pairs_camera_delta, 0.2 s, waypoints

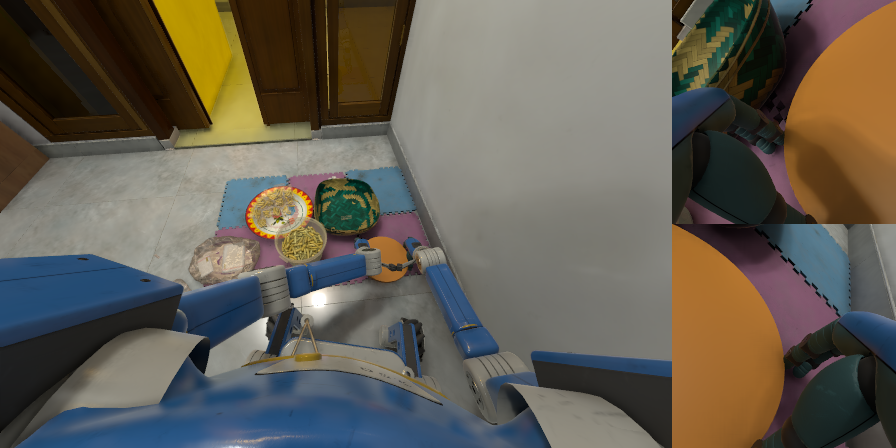R 286 131 893, 7 55 83, 3 -83 55, 83, tips 13 -1 126, 21 96 127, 4 98 126. L 96 133 891, -7 56 83, 6 83 -55, 83, tips 14 0 126, 20 -96 127, 4 -99 126. Base. Camera 835, 0 -56 -83

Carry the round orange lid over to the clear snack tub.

R: position x=-5 y=+1 z=+1 rotation rx=+0.1 ry=+0.1 rz=+0.0 grip=-3 thumb thumb_x=+2 thumb_y=+1 thumb_z=+0 index index_x=+1 index_y=+0 index_z=+0 middle middle_x=+0 middle_y=-1 middle_z=+1 | L: position x=+4 y=+1 z=+1 rotation rx=+0.0 ry=-0.2 rz=+0.0 grip=-1 thumb thumb_x=+2 thumb_y=-1 thumb_z=+0 index index_x=+1 index_y=+0 index_z=+1 middle middle_x=+0 middle_y=+0 middle_z=-1 | base forward=+0 left=+0 turn_left=+0.0
